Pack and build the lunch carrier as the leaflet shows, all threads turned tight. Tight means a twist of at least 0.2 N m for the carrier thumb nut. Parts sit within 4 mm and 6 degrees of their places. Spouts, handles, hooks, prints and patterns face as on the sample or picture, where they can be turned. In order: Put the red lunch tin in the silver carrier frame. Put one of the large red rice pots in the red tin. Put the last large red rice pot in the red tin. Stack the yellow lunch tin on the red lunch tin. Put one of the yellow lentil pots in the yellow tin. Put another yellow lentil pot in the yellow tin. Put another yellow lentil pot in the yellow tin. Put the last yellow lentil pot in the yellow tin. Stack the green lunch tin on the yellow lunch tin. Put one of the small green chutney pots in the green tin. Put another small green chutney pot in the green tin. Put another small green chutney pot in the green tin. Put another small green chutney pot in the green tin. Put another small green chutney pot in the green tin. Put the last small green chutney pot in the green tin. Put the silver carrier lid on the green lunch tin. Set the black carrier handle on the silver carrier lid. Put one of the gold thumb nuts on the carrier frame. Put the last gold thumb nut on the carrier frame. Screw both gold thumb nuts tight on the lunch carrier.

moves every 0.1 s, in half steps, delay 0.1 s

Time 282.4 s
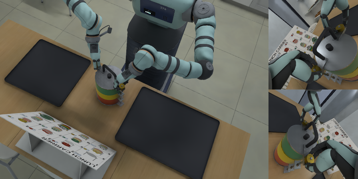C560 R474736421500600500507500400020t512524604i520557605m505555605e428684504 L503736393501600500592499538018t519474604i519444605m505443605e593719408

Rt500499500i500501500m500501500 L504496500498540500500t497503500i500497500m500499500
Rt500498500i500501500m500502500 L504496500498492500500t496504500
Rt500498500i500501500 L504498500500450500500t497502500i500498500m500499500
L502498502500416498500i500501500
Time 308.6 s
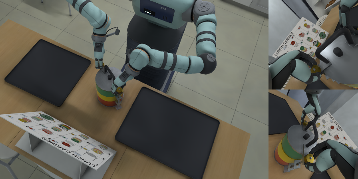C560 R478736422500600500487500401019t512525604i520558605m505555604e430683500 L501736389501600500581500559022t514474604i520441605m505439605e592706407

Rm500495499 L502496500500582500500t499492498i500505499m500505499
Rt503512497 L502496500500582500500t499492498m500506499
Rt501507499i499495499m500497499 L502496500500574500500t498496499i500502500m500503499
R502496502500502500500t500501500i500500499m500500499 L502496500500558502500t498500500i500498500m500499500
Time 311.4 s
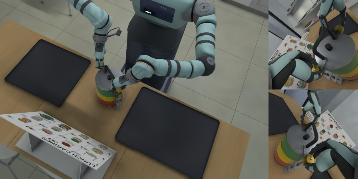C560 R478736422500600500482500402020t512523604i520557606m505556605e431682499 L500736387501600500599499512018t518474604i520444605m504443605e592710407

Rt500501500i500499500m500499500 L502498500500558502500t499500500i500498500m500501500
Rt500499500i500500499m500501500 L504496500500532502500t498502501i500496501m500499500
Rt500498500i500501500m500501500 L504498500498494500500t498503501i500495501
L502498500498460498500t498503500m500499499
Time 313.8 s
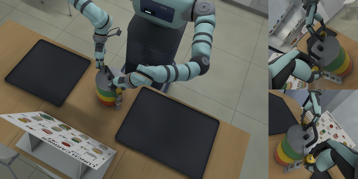C560 R478736422500600500482500402023t513522604i521559606m506557605e431682499 L500736387500600500597500475020t520474603i520443605m505441605e587711408

hold
hold
R504496502 L502498502500478500500t498499500
L500498502500450500500m500501500
R504496502498502502500 L500496500500422500500
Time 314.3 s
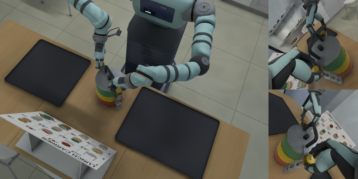C560 R478736422500600500482500402025t513521604i521559606m506558605e431682499 L500736387500600500598500480022t518475603i520442605m505441605e587711408

L502496502500402500500e525480495
R502498502500502500500 L502496504500394500500m500501499
R502498502t500503500i499495499m500498500 L500498504500396502500t496501500m501501500
Rt500505500i499493499m500496500 L500496502498414502500t496496499i500503499m501504499
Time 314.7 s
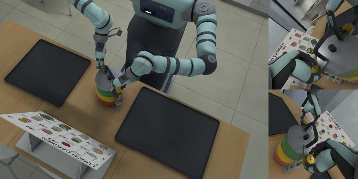C560 R479736422500600500481500402025t513521604i521559606m506558605e431682499 L500736387501600500588499547022t517475604i520441605m505440605e593706407

Ri499498499 L502494502500442502500t498489497i500506499m500506499
Rt500503499i499497499m500499499 L502496502500484500500t501488497
Rt501509498i499494499m499497499 L504496500500524500500t502491498i499504499m500504499
Rt501513496i499491498m499495498 L504496500500556500500t503491498i499504499m500505499
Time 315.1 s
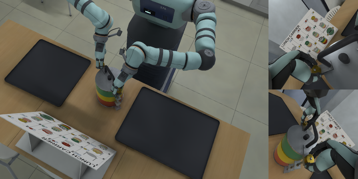C560 R479736422500600500481500402022t513523605i520558605m506557605e431682499 L500736387500600500561500579020t513475604i520443605m505441605e589700408

Rt501510497i499493498m500496498 L504496500500574500500t502490497i499505499
Rt501510497i499492498m500495498 L502496500502582500500t500489497i499506499m500505498
L502496502502582500500t498492498i499505499m500504499
Rm500496499 L502496504500582500500t496492498i499506499
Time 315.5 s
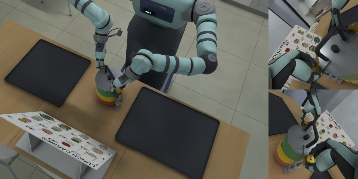C560 R479736422500600500481500402020t513524604i520557605m505556604e431682499 L500736387501600500592499539019t519474604i520442605m505442605e593706407

Rt500508498i499495499m500497499 L502496500500580502500t497494498i500504499m500503499
Rt500503500i500498500m500499500 L502498500500566502500t498499500i500501500m500502500
Rt500499500i500500499m500501500 L504498500498544500500t499502500i500498500m500500499
Rt500498500i500501500 L502496500500508500500t498503501i500496501m500499500
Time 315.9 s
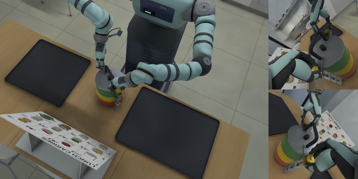C560 R479736422500600500481500402021t513524604i520558606m505557605e431682499 L500736387500600500599500484016t520472603i520444605m505442605e588711408

Rm500501500 L502496500500474500500t498503500i500497500
L504498502498444498500
L504498502500426498500i500501500
L502496502500420500500i500501500
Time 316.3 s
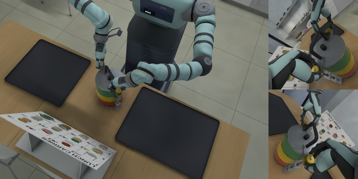C560 R479736422500600500481500402024t513522604i521559606m505558605e431682499 L500736387500600500600500499022t519475604i520441605m505440605e590710408

L502496504500418502500
Ri499500499 L502496504500418502500m500501499
Rt499502500i499498499m500498500 L502496502500420500500t494501501i500499500m501500500
Rt499504500m500496500 L502496502500434500500t494499501
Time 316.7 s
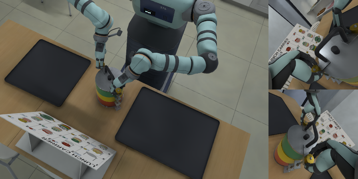C560 R479736422500600500481500402024t513522604i520559606m505558605e431682499 L500736387500600500583500556023t519475603i520441605m505439605e593703407

Ri500501500 L502496502500456502500
Rt500501500i500500501m500501500 L504496502500492500500t498500500i500501500m500501500
Rt501506498i500497499m500498499 L504496502500528500500t500496499i500504500m500503499
Rt501512497i499493499m500495498 L504498502500556500500t500493498i499506499m500505498
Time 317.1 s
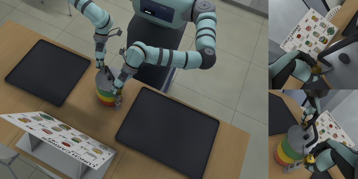C560 R479736422500600500481500402023t513523605i520560605m505557605e431682499 L500736387500600500561500579024t513476604i520440605m506439606e589698408

Rt501510497i499494498 L504498502500574500500
Rt501510497i499495499 L502496502500582500500t500493498m500505499
Rt501511497 L502496502502582500500t499492497i499506498m500506498
Rm500495498 L502496502502582500500t498490496i500507498
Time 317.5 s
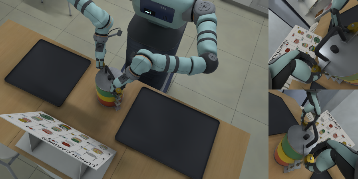C560 R479736422500600500481500402020t513524604i520558605m505556605e431682499 L500736387501600499592500539021t515474604i520441605m505440605e593705407

Rt500508498i500496499m500496499 L502496500500580502500t498492498i500504499m500505499
Rt500503500i500498500m500499500 L502496500500566502500t498498500i500500501m500502500
Rt500499500i499500500m500501500 L502496500500548500500t498502501i500497501m500499501
Rt500498500i500501500m500501500 L502496500498526500500i500496501m500498500
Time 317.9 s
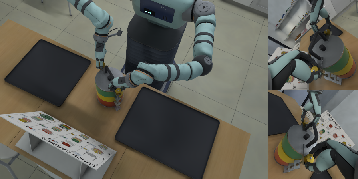C560 R479736422500600500481500402021t513524604i520559605m505556605e431682499 L500736387500600500599500484017t518472603i520444605m505441605e588710408

Rm500501500 Lt497502500i500498500
L502498502
hold
hold
L500496500
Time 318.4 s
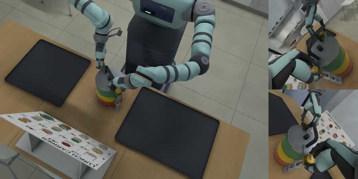C560 R479736422500600500481500402024t513522604i520560605m505558605e431682499 L500736387500600500596500473023t516475604i520441605m505439605e586710408

R504496500 L498496498500498500500
R504496500500502500500 L498498498500480500500m500502500
L500498500500458500500t499499499m500503500
R504496502500502500500i499499500 L502496502500432500500t499498499
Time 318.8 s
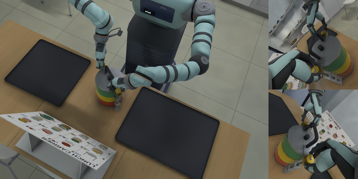C560 R479736422500600500480500402024t513522604i520560605m505558605e431682498 L499736386500600500598500479024t516476604i520441605m505439605e586710408

R502496502500504500500t500502500i500497500m500497500 L502496502500416500500t497501500i500502500
Rt500504500i500495500m500499500 L502496504500426502500t498503501i500504500m501500500
R502498502500504500500m500501500 L502496504500448502500t499499500i500501500m500501500
R502498502500514500500t500504499i499498499m500498499 L502496502500484500500t500491498i499504499m500505499
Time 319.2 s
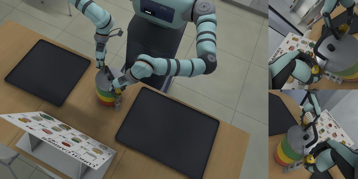C560 R479736422500600500478500402023t513522604i520558605m505557605e432682498 L499736386500600500595500532024t513478604i520442605m505441605e593705407

R502498502500528500500t501510497i499495499m500494498 L502496500500518500500t501483495i499508498m499509497
R504498500500548500500 L502498500500546500500
R502496500500566502500t501511497i499493498m500494498 L502496500500566500500t500489497i499506499m500506498
R502496502500572502500t502513496m499494498 L504496500500574500500t499487496i499506498m500507498
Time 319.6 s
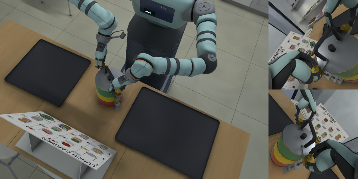C560 R479736422501600500458500409020t512524604i520558605m506556605e434680494 L499736387500600499597500524019t515475604i520443605m505442605e592706407

R502496502500570500500t502511497i499495498m499495498 L502496502500570500500t497493498i500504499m501504499
R502496502500552500500t501504499i500499500m500499499 L502498504500552500500t498498499i500502499m500501499
R502496502500528502500t501500500i500501501m501501500 L501496506500530500500t498501500i500501500m500499500
R500496502500494502500t501499500i500502501m501502500 L502496502500494500500t498502500i500499500m500499500
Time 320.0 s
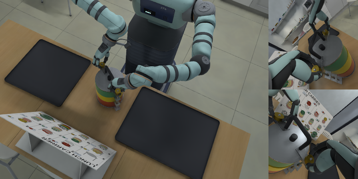C560 R479736422500600500420500440020t511524604i521557605m505556605e443676485 L500736386500600500597500476019t517474604i520443605m505442605e586709408

R500496502500460500500t501498500i500502500m500502500 L500498502500460500500m500499500
R502498502500430500500t501499500 L502498502500430500500
R500498502500412500500t501500500i499495499m500498500 L502496502500412500500t497503501i500502500m501500500
R500496504500422500500i499494500m500496501 L502496504500422500500t497498500i500502500m501502500
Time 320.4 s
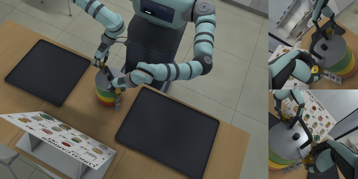C560 R479736422500600500438500422025t511522604i521559605m506558605e439677489 L500736386500600500600500502023t516476604i520442605m504440605e590708407

R500496504500444500500t501499500m500501500 L500496504500446502500t499490498i499506499m501506499
R502498502500482498500t501506499i499497499m500498499 L502496502500484502500t501482495i499509498m500509497
R504498502500518498500t502514497i499493498m499495498 L504496500500518500500t501485495i499507498
R506498503500546500500t502520494i499490497m499492497 L504496500500546500500t501485495i499507498m500509497
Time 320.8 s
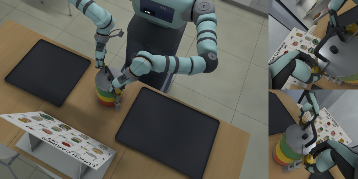C560 R479736422500600500473500404023t512522604i520558606m506557605e432681497 L499736387500600500592500540020t513475604i520444605m505442605e593704407

R504496500500564500500 L504496500500566500500t500483494i499509497
R504496500500572500500t504518494i498488496m500492497 L504496500500574500500t499483494m500510497
R502496500500572502500t504513496i498491497m500495498 L502496502500570500500t498487496i499507498m500507498
R502496500500554502500t502504499i499497500m500498500 L502496502500552500500t497496499i499502500m500502499
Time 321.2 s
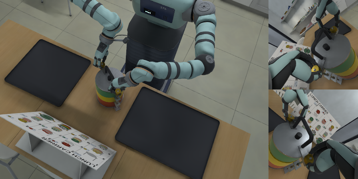C560 R479736422501600500435500424017t509526603i521557605m505555604e439677489 L500736386500600500600500497017t518473603i520445605m505442605e590708408

R502496502500528500500t501500500i500502500m500501500 L502496500500528500500t498502500i500497501m500499500
R500496502500494500500t502499500i500503500m500502500 L502496502500494500500t497503500i500496501m500498500
R500498502500460500500t502499500i500503500m500503500 L500496502500460500500t497503500i500497500
R502498502500430500500 L502496502498430500500
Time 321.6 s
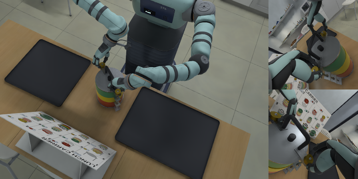C560 R479736422500600500420500440021t509524604i521558605m505555604e443675485 L500736386500600500597500477020t518475604i520444605m505440605e586709408

R500498502500414500500t503500501i499497500m500499501 L502498504498414500500t495502501i500503500m500503500
R500496504498422500500t503499501i499494500m501497501 L502496504500424502500t496499500i500502500m500502500
R500496504498444500500i499497500 L502496502502446502500t498491498i499505499m500506498
R502498502500482500500t501503499i499497499m500500499 L502496500502482500500t501483495i499508498m500509497
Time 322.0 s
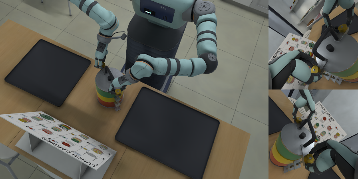C560 R479736422500600500464500407023t512523604i521559606m505556605e434680495 L499736387500600499595500531023t514477604i520444605m505440606e593704407

R504496500500518500500t501512497i499493498m500497498 L504496500500518500500t502482494i499508497m500509496
R506496501500546500500t502519494i499490497m499493497 L506496501500546500500i499508498m500510497
R506498503500566500500t502519493i499489497m500492497 L504496500500566500500i498508498
R504496502500572500500t504518494i498489497 L502496502500574500500t499484495i498509498
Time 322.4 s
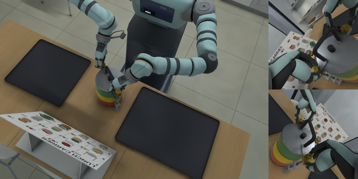C560 R479736422500600500458500409019t511525604i521558605m505555604e435679494 L500736386500600500597500525017t515473603i520445605m505441605e593705407

R504496500500570500500t505513496i498492498m500495498 L502496502500570500500t497488496i499507498m500507498
R504496498500554500500t502503499i499498499m499500500 L502496500500552500500t498497499i500501500m500502500
R502496500500534502500t502498500i500501500m500503501 L502496500500532502500t499502500i501496500m500499500
R500496500500516502500t502497500i501503500m500505501 L502496502500516500500t499503500i501495501m500498500
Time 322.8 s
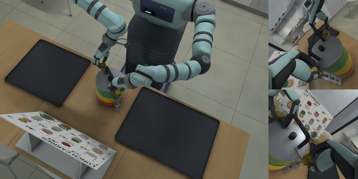C560 R479736422501600500421500439014t508527603i520557605m505551603e443676485 L500736386500600500597500476014t517472603i520448604m505442605e586709408

R502496500t502497501i501504501m500505501 Li501495500m500498499
Ri500502500 L502496504500500500500m500498500
Ri500499500 Lt498501500m500499500
Rt502501500i500499500
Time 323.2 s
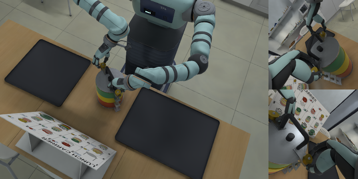C560 R479736422500600500417500445023t509522604i521560605m505556604e444675483 L500736386500600500595500470020t517475603i520444605m505440605e584709409

R504498498i500499500 L498496500i501498501m500501500
R508498497 L497496494500498500500
R506498499500494500500 L498498496500482500500m500502500
R504498500500488500500t502502499 L500498498498462500500t500499500m500502500
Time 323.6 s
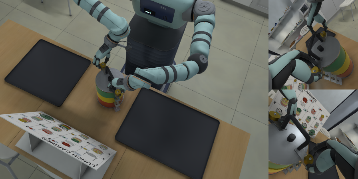C560 R480736421500600500416500445023t510522604i521559605m505556604e445675483 L499736385500600500596500470023t517476604i521442605m505440605e583708409

R502496500500480500500 L500498500498442500500i500501500
R500496502500476500500 L500496502500426500500t499498500
R502496502500474500500 L502496504500418502500t499497499
R502496502500472500500t500502500 L502496504500416502500t500496499
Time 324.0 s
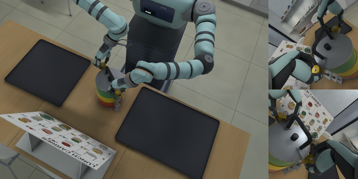C560 R481736421500600500425500434023t511523604i521559605m505557604e443676485 L499736385501600500599499512023t516477604i521442605m505441605e590706407

R500498502500472500500m501499500 L500496504500416500500
R500498502500474498500t502498501i499498500m501501501 L500496504500420500500t498497499i499503499m500502499
R500498502500478498500i499495500 L500496502500434502500t499485496i498510498m500508498
R500496502498484500500t501497500 L500496502500452502500t501475491i497515496m500514495
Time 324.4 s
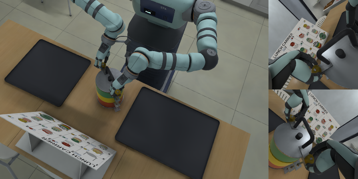C560 R481736421500600500440500420023t511523604i521559605m505558605e439677489 L499736385500600500574500567022t515476604i521442605m505441605e591698408

Rt501505499i499498499m500497499 L502496502500474500500t502475490
R504498502500498500500t501515496i499494498m499493497 L504496500500494500500t504473489i498513496m499514495
Rt502524492i498489496m499489495 L506496499500518500500t505471487i498514495m499516494
Rt502523492i498488497m499490496 L506496499500538500500t506471486
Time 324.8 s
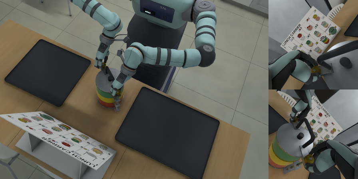C560 R480736421500600500446500416021t513523604i520558605m505556605e438678490 L498736385500600499557501582018t512474604i520446605m505442605e588695409

R502496500t502520493 L506496497500546500500m500516493
Rm500491497 L504496496500548500500
L502496498502546500500
L502496500502542500500t498479492i497511497m500510496
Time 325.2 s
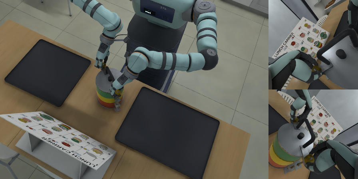C560 R481736421500600500446500416019t513525604i520558605m505555604e438678490 L499736385500600499580500560016t519473603i521445605m505444605e592699408

L502496502500534500500t497493498i499504499m500503499
L502496504500524500500t496501500i500501500m500499500
Lt496502500i501500499m500497500
R502496502500504500500 L500496504500504502500t491496500i499504499m501501500
